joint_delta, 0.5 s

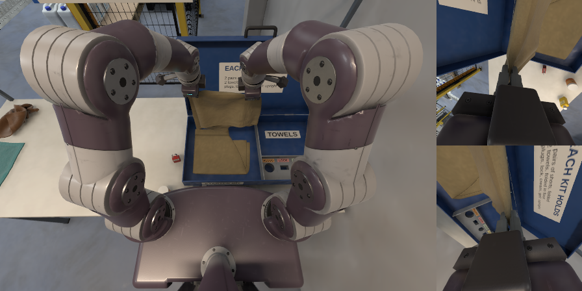R joints -16 11 9 109 -24 34 -53, 480 -125 1170, 36 -14 -92, 93 -3 37, 10. L joints -17 11 12 105 -14 32 -65, 490 89 1174, 38 1 -92, -92 3 -38, 8. Torso joints 806. Base. Head 0 62. Camera 7 0 1662, 47 0 -88, 0 -100 0

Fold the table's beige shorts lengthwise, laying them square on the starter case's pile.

R500500500500497500502496 L500499500501497500503497 B500500500
